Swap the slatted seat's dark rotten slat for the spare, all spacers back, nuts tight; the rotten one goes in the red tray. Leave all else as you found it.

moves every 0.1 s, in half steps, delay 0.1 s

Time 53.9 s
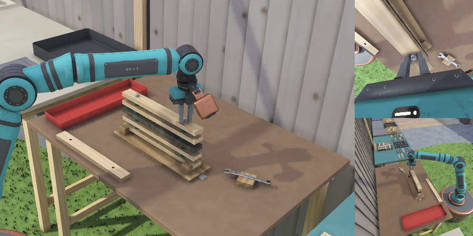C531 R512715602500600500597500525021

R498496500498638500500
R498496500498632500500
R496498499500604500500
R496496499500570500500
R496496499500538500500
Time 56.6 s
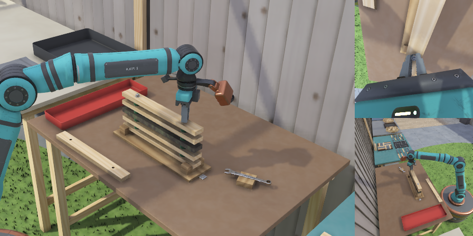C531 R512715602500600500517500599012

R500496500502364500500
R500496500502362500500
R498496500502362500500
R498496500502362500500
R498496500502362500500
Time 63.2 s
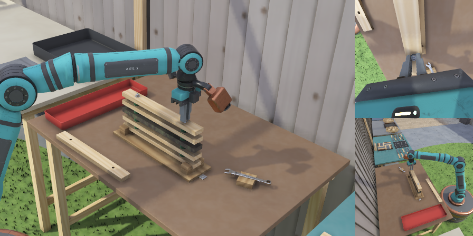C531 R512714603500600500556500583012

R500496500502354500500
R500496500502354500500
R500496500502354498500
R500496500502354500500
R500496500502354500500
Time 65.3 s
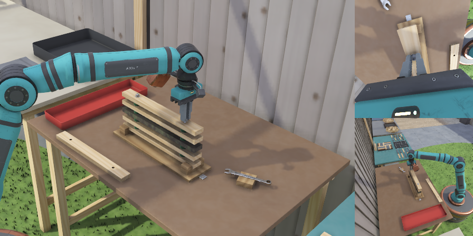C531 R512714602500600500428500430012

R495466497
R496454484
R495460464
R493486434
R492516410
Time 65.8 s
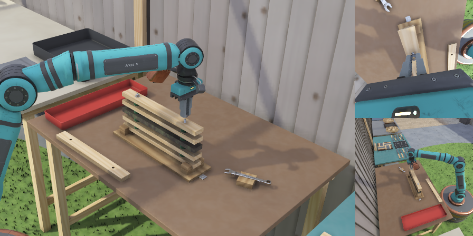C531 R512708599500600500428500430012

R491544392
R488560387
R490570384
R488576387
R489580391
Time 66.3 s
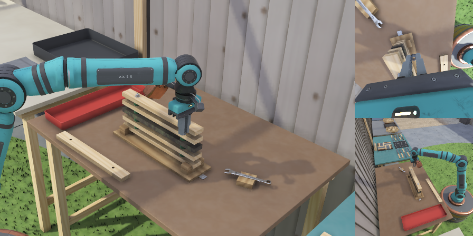C531 R511717580500600500428500430012

R490588396
R490594402
R491598408
R491606420
R493612432
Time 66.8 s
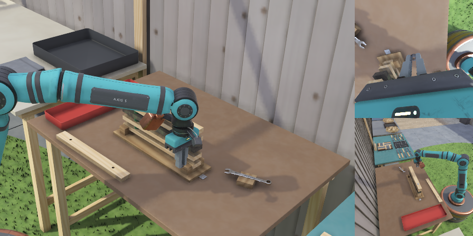C531 R509738557500600500428500430012

R493610450
R496600468
R496576482
R497554492
R498534498
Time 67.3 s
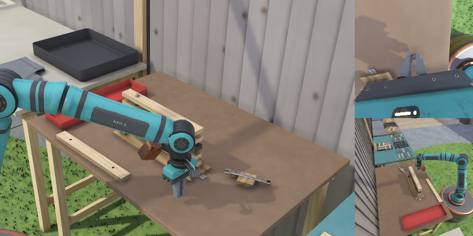C531 R508757549500600500428500430012

R498520500
R498512500
R498508498
hold
hold
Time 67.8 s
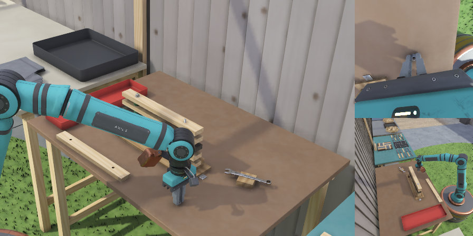C531 R508763549500600500428500430012

hold
R496498501500500500513
hold
hold
R498496500
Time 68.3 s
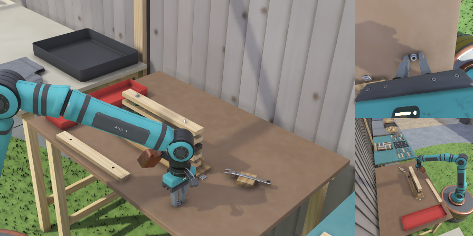C531 R508764549500600500428500430025

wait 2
R498480498
R498460500500504500500
R496428503500512500500
R493402509500526500500
R489382520500552498500
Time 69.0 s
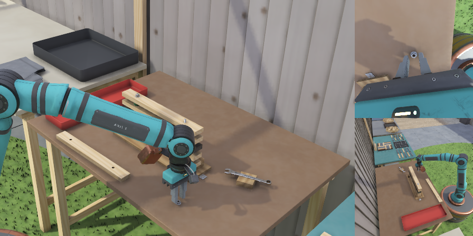C531 R508757549499600500426499433025

R482372533500576498500
R477372550500594500500
R470376563500600500500
R464390578500604500500
R458400589500606500500
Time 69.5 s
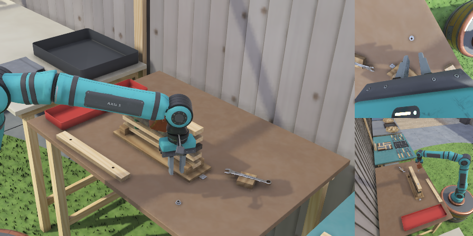C531 R505734556500600500403500476025

R454412601500606500500
R450424608500606500500
R447434614500606498500
R446442619502606498500
R444452621502606498500
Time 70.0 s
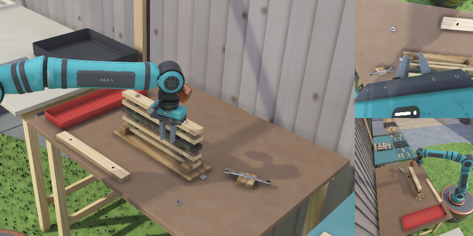C531 R496716577499600499413500550025

R444460623502606500500
R443468625500606500500
R441472627500608500500
R441478627500608500500
R441482627502606500500
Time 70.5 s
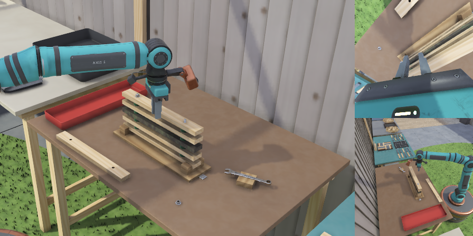C531 R486709603500600499472500596025

R441486627502606500500
R441490627500606500500
R441496629500602500500
R443504627500596500500
R448514616500574500500
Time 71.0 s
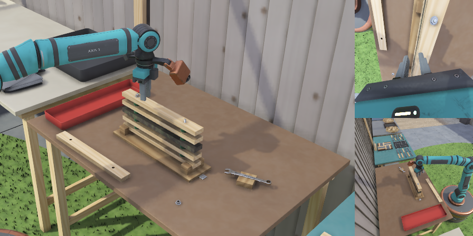C531 R473706632500600500552500586025

R453524597500552500500
R467532565
R481534535502512500500
R492530513
R497522505
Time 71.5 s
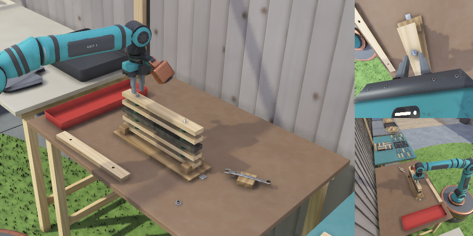C531 R467712648500600499575500567025

R496514501
R498508500
hold
hold
hold
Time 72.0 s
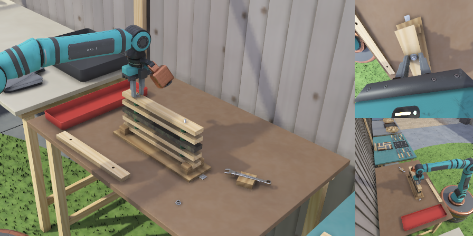C531 R466715649500600500575500566025

R496498499500500500482
hold
hold
hold
R498498500500494500500
R498498500500456500500
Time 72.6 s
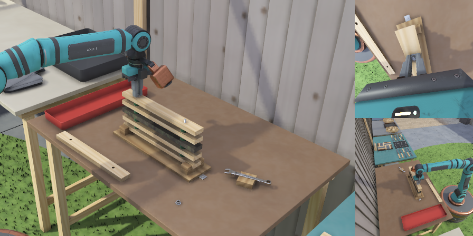C531 R466715648500600500575500566012

R498498500500412500500
R498498500500378500500
R498498500500366500500
R498498500502362500500
R498498500502362500500
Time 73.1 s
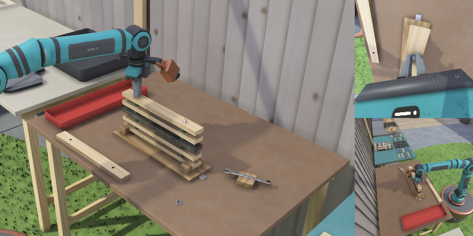C531 R466715648500600499526501596012

R498498500502360500500
R498498500502360500500
R498498500502360500500
R498498500502362502500
R498498500502362502500
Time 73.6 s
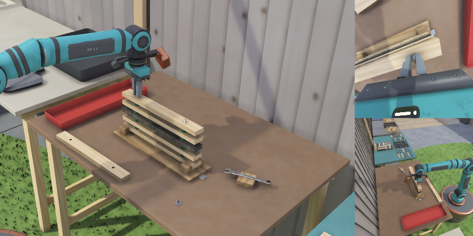C531 R466715648500600499426501567012

R498498500502362502500
R498498500502362502500
R498498500502360500500
R498498500500360500500
R498498500500360500500
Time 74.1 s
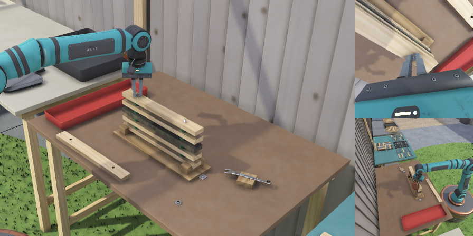C531 R466715648500600500401500484012

R498498500500362500500
R498498500500362500500
R498498500500362500500
R498498500500366500500
R498498500500394500500
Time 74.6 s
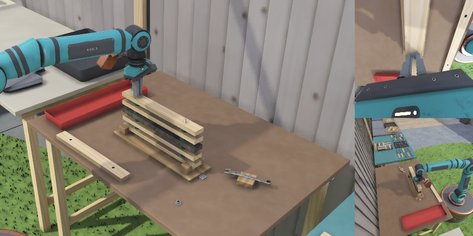C531 R466715648500600500469500405012

R498498500500428500510
R498498500500462500509
hold
hold
R496496499500508500500
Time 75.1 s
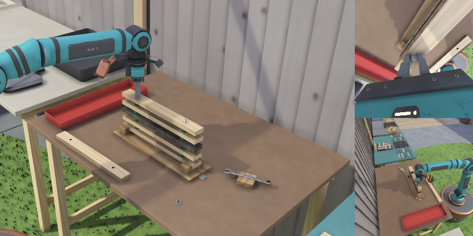C531 R467715649500600500511500401021

R496496499500544500500
R496496499500588500500
R498496498500620500500
R498498500500634500500
R498498500500636500500
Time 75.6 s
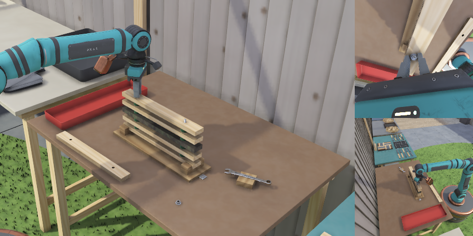C531 R466715648500600500464500407021

R498498500500638500500
R498496498500638500500
R498496498500638498500
R496498499500636498500
R496498499500636498500
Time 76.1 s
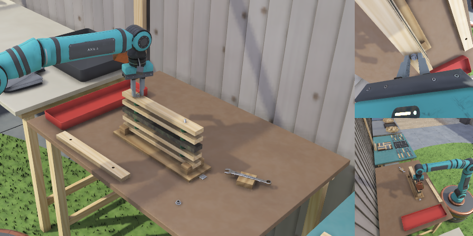C531 R467715648500600499402500479021

R496498499500638500500
R498496498500638500500
R498496500500638498500
R498496500500638498500
R496498501500638498500
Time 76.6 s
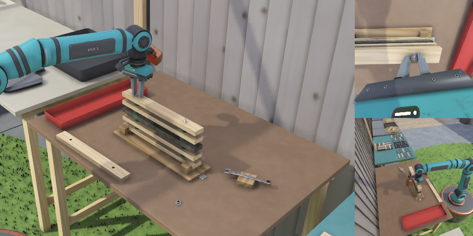C531 R466715648499600500422499563021

R496498499500636498500
R496498499500636498500
R498496500500636500500
R498496500500638500500
R498498500498638500500
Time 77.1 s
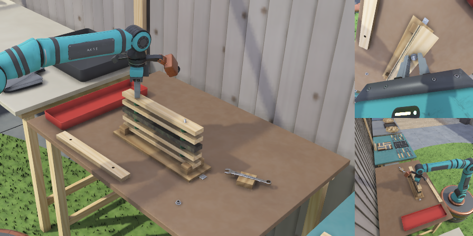C531 R466715648500600500509500600021

R498498498498638500500
R496498499498638500500
R498496498500638500500
R498496500500638500500
R498496500500636500500
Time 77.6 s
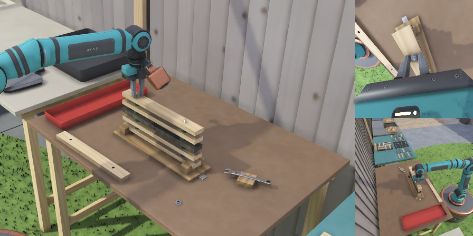C531 R466715648500600500588500547021

R498498500498632500500
R496498499498604500500
R496498499498570500500
R496498499500536500500
R498496500
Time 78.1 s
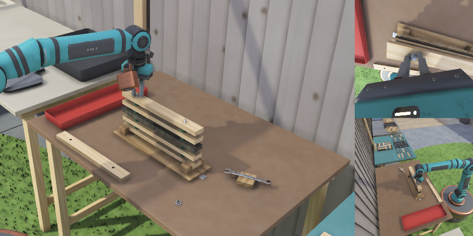C531 R466715648500600500594500466021

hold
R498496500500500500486
hold
hold
hold
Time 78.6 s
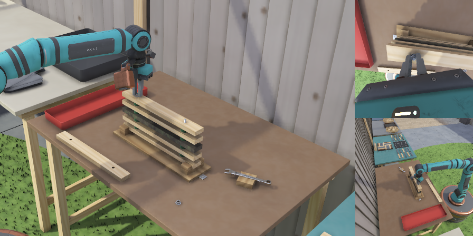C531 R466715648500600500591500459013

hold
hold
R498498498500456500500
R498498498500412500500
R498498498500378500500
R498498498500368500500
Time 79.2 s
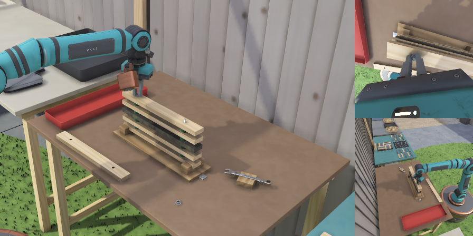C531 R466715648500600500598500478012

R498498498500364500500
R498498498500362500500
R498498498502362500500
R498498498502362500500
R498498498502362500500
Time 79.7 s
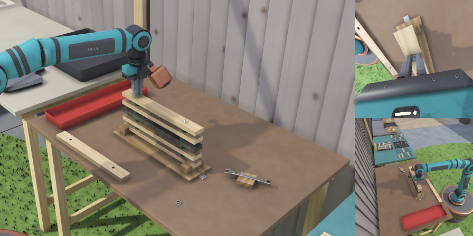C531 R466715648499600500573501568012

R498498500502362498500
R498498500502364498500
R498498500502364500500
R498498500502362500500
R498498500502362500500
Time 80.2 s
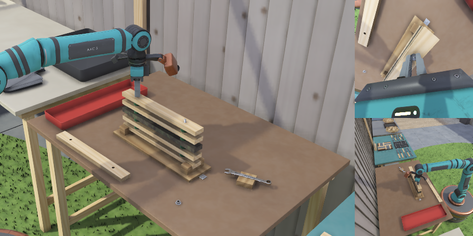C531 R466715648500600499484501599012

R498498500502362500500
R498498500502364500500
R498498500502362500500
R498498500500362502500
R498498500500362502500
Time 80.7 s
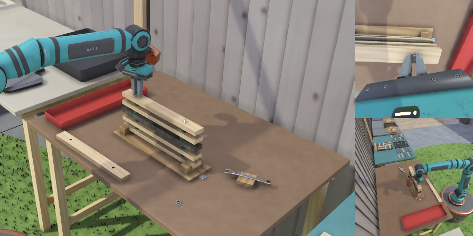C531 R466715648500600500409501541012

R498498500500364502500
R498498500502364502500
R498498500502362500500
R498498500500362500500
R498498500500362500500
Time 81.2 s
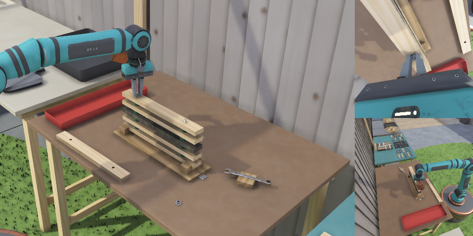C531 R466715648500600500422500438012

R498498500500362500500
R498498500500368500500
R498498500500396500500
R498498500500430500510
R498498500500464500509
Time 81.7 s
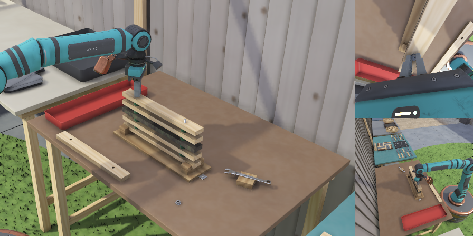C531 R466715648500600500500500400012

R496498499500484500500
R496496499
R496496499500506500500
R498496500500544500500
R498498500500586500500
